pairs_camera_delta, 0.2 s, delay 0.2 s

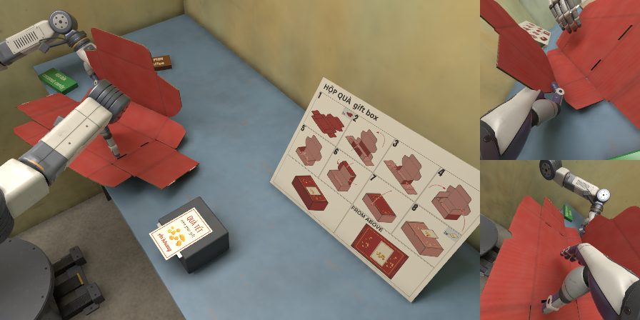R -345 -57 1005, 0 65 76, -54 -64 55, 96, tips 15 -13 123, 21 106 124, 4 107 125, -13 107 122, -28 101 104. L -439 -238 1257, 12 71 69, -82 -32 47, 0, tips 43 -87 74, 31 -148 90, 6 -40 64, -10 -38 59, -22 -38 55. Camera 1604, -1 -65 -76

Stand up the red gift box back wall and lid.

R: position x=+30 y=-15 z=+31 rotation rx=-0.5 ry=-10.9 rz=-12.4 thumb thumb_x=-1 thumb_y=+0 thumb_z=+0 index index_x=+0 index_y=+1 index_z=+0 middle middle_x=+0 middle_y=+0 middle_z=+0 ring ring_x=+0 ring_y=+0 ring_z=+0 little little_x=-1 little_y=+4 little_z=-2 | L: position x=-9 y=+0 z=-20 rotation rx=+0.3 ry=+0.3 rz=+0.0 thumb thumb_x=-1 thumb_y=+1 thumb_z=-1 index index_x=+8 index_y=-2 index_z=-4 middle middle_x=+0 middle_y=+0 middle_z=+0 ring ring_x=+0 ring_y=+0 ring_z=+0 little little_x=+0 little_y=+0 little_z=+0
